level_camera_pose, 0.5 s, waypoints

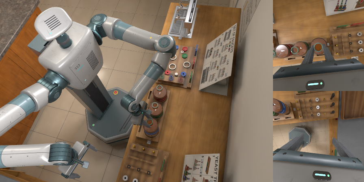R -384 962 122, 0 100 0, -52 0 -85, 128. L -89 1133 361, 28 95 -9, -28 0 -96, 38. Base. Camera 1345, -13 89 45, 99 14 0
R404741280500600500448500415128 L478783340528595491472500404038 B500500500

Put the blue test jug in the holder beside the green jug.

R404741281500600500448500415128 L477786341529595491472500404028
